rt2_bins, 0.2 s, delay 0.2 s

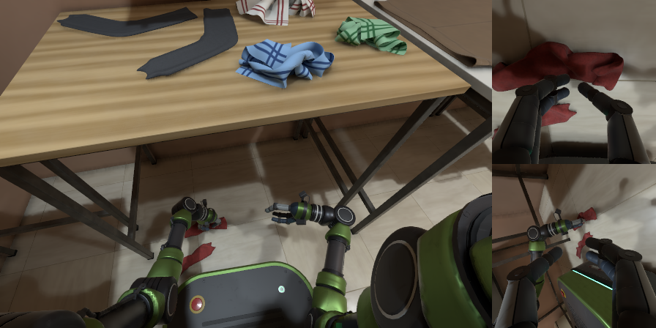R 396 -158 281, 30 76 -57, -21 -53 -82, 34, tips 0 -26 145, 12 25 147, -12 25 147. L 471 105 44, 0 0 -100, -1 -100 0, 12, tips 0 15 145, 12 -14 146, -12 -14 146. Base. Head -9 54. Camera 103 -11 1042, 57 -9 -81, -15 -99 0

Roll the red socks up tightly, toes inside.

0 128 128 128 128 128 128 186 128 128 128 128 128 128 128 128 128 128 128 124 128 128 127 248 128 125 129 128 130 128 128 130 128 128 128 128 128 128
